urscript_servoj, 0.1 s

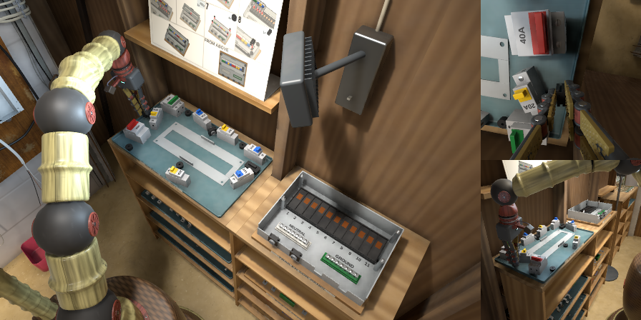R joints -38 32 16 61 -7 70 34, 627 422 51, 9 -9 -99, -11 99 -10, 13. Torso joints 12. Base. Camera 65 -386 919, 51 35 -79, 55 -84 -1
servoj([-0.6606, 0.5618, 0.2862, 1.0586, -0.1295, 1.2143, 0.5870])
rq_move(230)
set_torso([0.012])
set_base([0.000, 0.000, 0.0000])

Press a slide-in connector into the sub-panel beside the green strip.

servoj([-0.6541, 0.4776, 0.2942, 1.1222, -0.1132, 1.2197, 0.5078])
rq_move(255)
set_base([0.000, 0.000, 0.0002])
